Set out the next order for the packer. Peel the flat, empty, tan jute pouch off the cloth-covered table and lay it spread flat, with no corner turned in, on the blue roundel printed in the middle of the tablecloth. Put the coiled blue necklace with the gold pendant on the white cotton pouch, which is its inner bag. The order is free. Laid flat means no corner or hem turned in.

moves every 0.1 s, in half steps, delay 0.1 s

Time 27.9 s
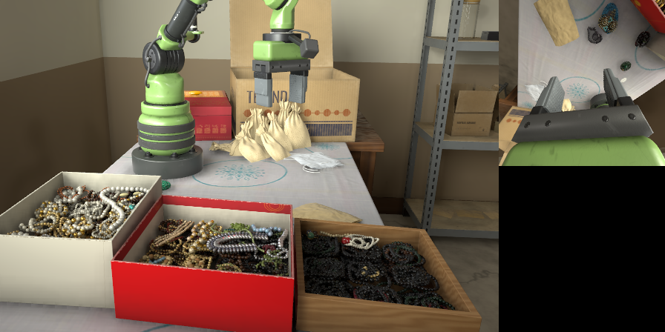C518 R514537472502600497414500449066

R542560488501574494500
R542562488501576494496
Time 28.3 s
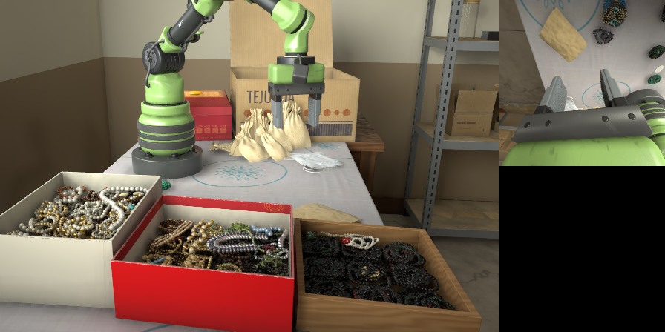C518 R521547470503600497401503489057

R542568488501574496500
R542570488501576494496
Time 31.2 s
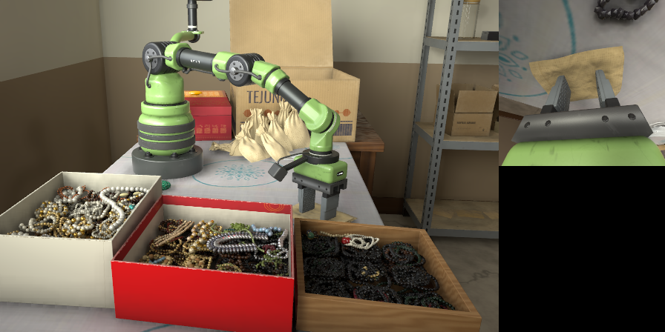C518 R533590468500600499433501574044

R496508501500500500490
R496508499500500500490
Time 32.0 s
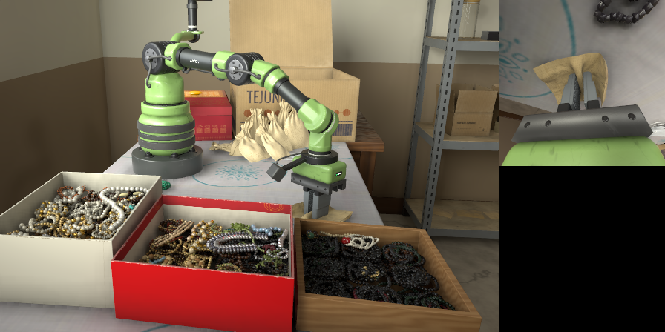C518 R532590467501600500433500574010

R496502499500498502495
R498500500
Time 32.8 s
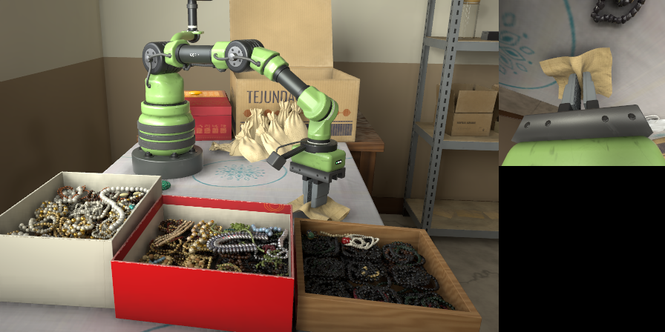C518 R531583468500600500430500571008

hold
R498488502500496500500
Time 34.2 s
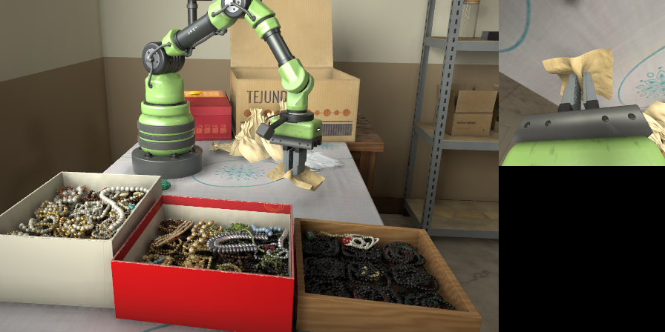C518 R521575490500600499413501550008

R442504632502464502500
R442506632500464502500
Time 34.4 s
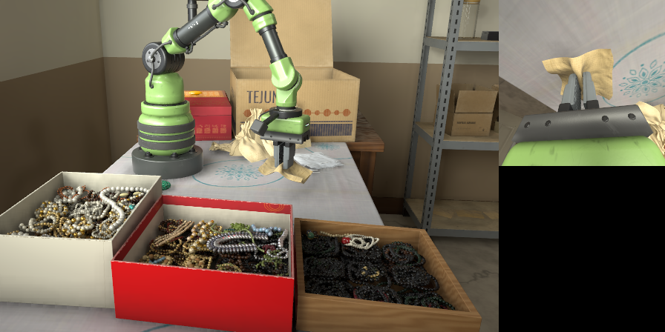C518 R517576501500600499409501541008

R442508632500464502500
R439518627502460500500
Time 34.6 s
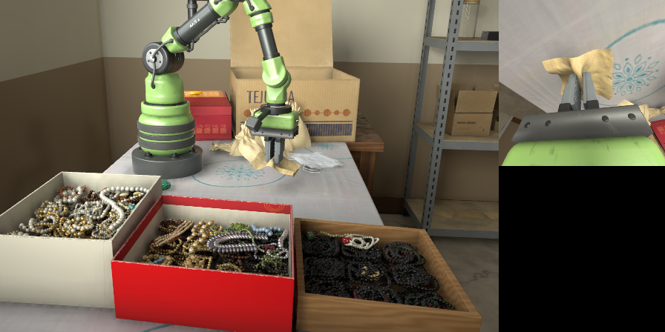C518 R512576512500600499405500531008

R438532617502456500500
R447556582502458500500
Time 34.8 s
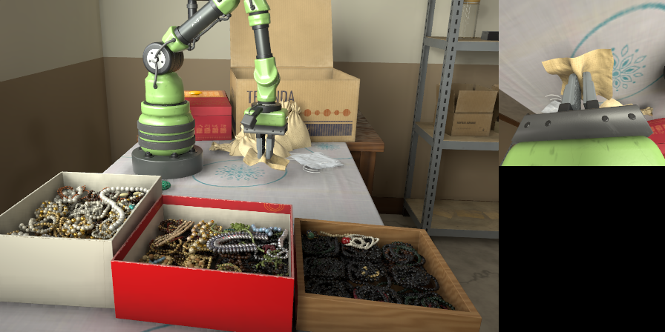C518 R507578523501600499402501520008

R459574546500462502500
R476570520500474502500
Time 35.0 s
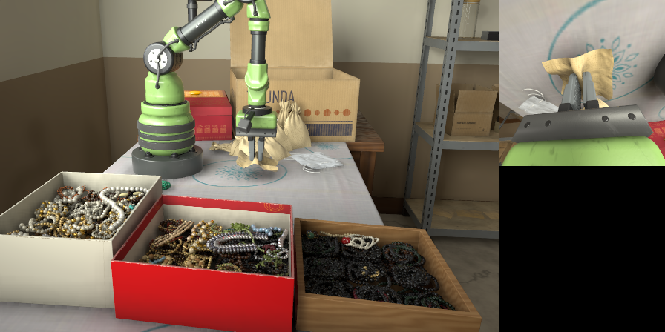C518 R503582529501600500400501508008

R487554507
R497530503
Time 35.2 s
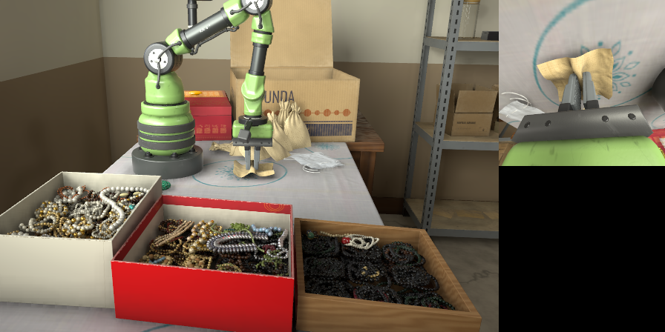C518 R501588531500600500400500500008

R500514500500498500519
hold
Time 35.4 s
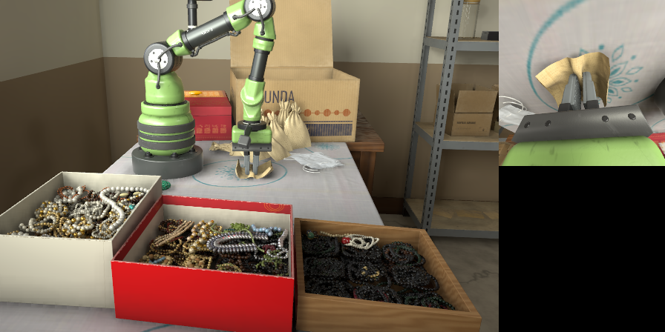C518 R500590531500600500400500499008

R502504498500500500540
R499504496500500500529
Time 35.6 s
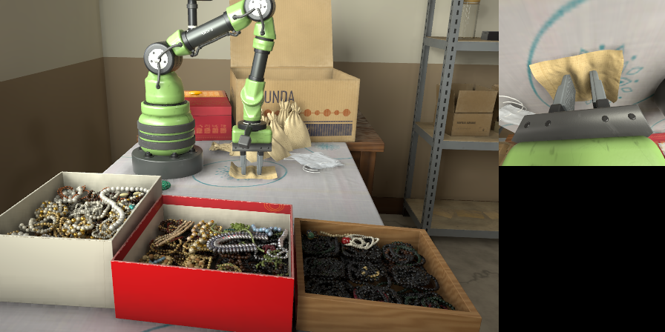C518 R500590531500600500400500499036

R499504496500500500534
R499504496
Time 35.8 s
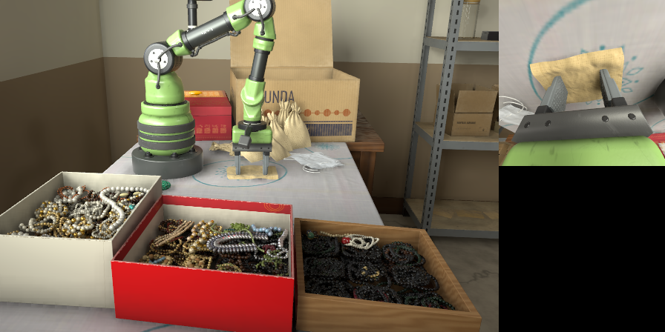C518 R500590531500600500400500499065

R499504496
hold
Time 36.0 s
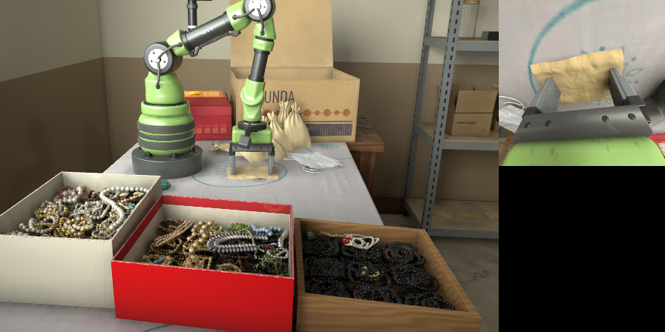C518 R500590530500600500400500499081

hold
hold
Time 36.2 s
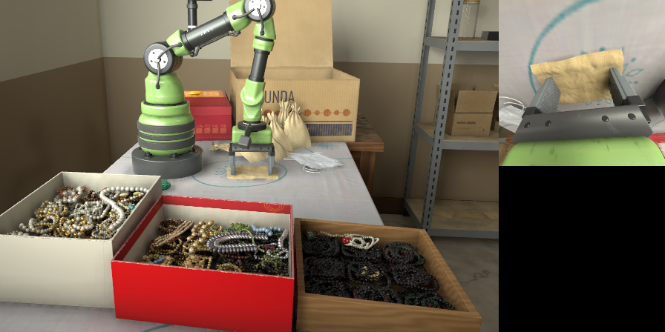C518 R500590530500600500400500498081

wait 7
R500472492500502500500
R499440480
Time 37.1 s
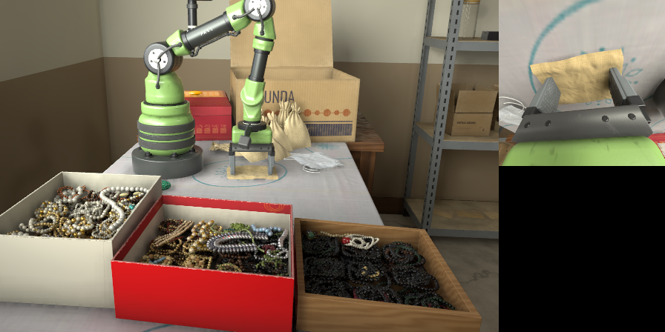C518 R500590530500600500400500499082

R501416451500504500500
R502418418500506500500
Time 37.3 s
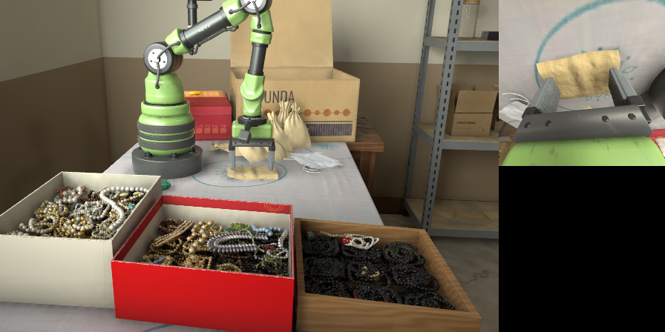C518 R500585528500600500400500499082

R503440387500508500500
R503464368500508500503
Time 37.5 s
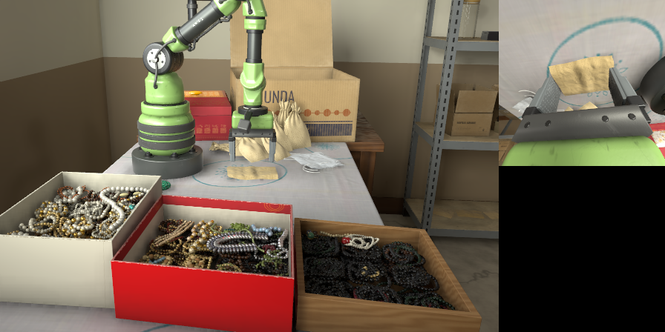C518 R501578521500600500400500501082

R502482358500510500500
R502490354498510500500
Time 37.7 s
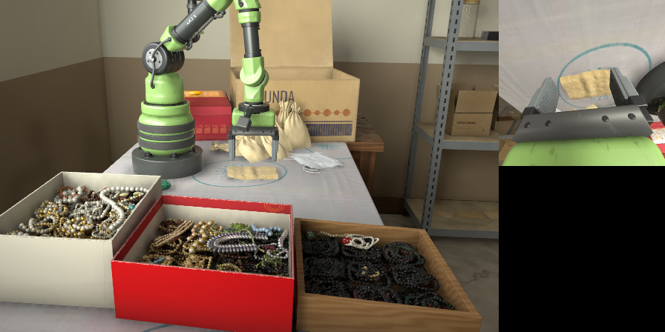C518 R501576511500600501400500504085

R501494352498510500500
R501496352498510500500
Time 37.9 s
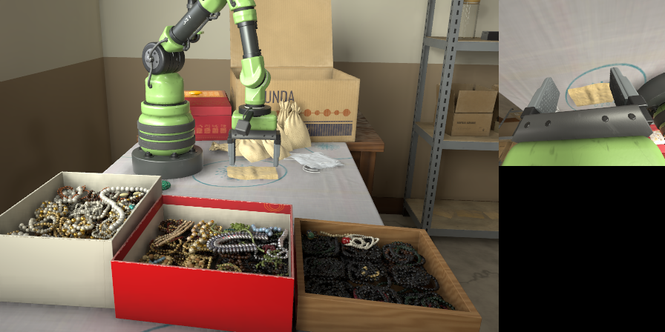C518 R502575499500600501400500507085

R501496352498510500500
R501496352498510500503
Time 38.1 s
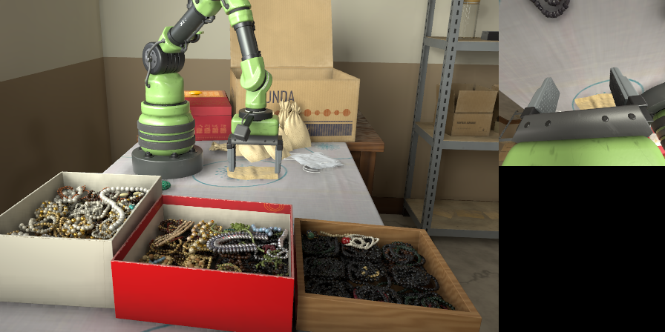C518 R502575487500600501400500509085

R503496352498510500500
R502496356498510500500
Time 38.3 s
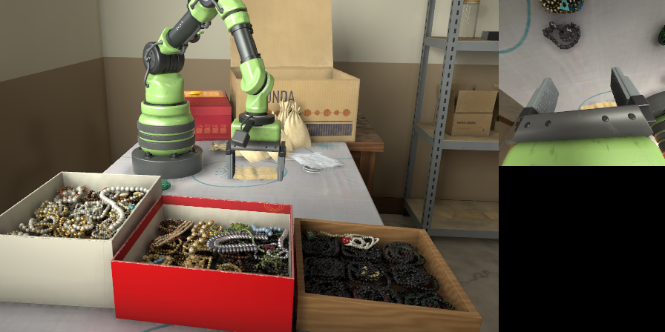C518 R502574475500600501401500512088

R503496368498508500500
R501496387498508500500
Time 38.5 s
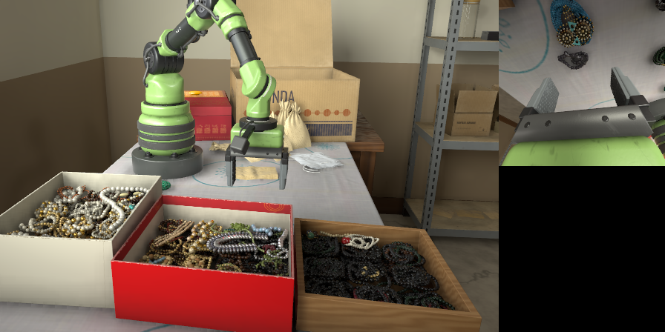C518 R502574463500600500401500515088

R501496424
R501498459
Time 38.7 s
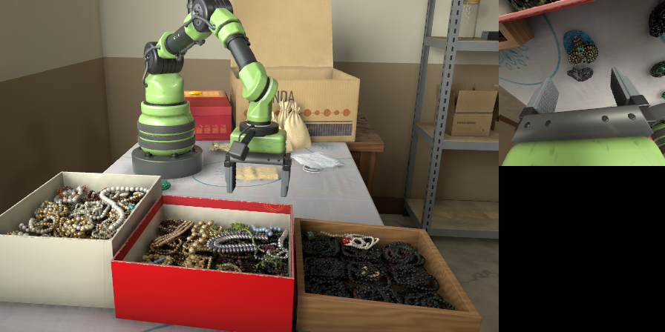C518 R502574454500600500401500517088

hold
hold
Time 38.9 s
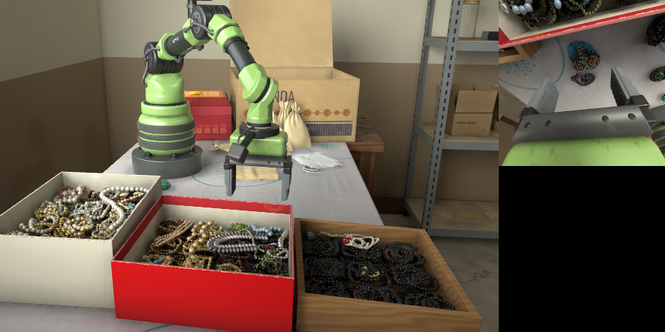C518 R503574451500600500402500518088

hold
hold
R491522498500500500497
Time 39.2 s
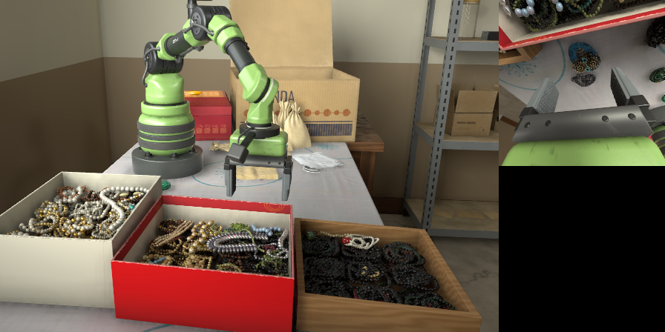C518 R503574451500600500402500518088

R484546493
R480570494500502500500
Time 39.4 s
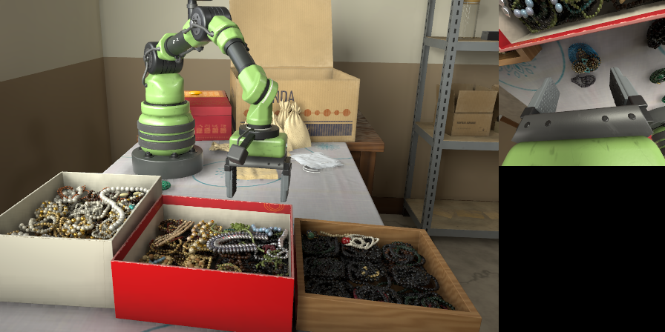C518 R502575450500600500402500518085

R487578495
R491570498
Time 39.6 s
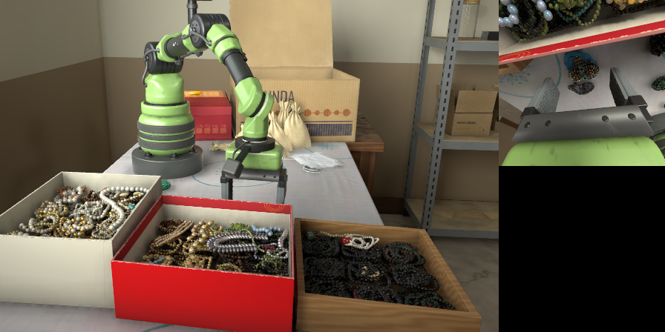C518 R500581450500600500402500518085

R495552497
R498530498
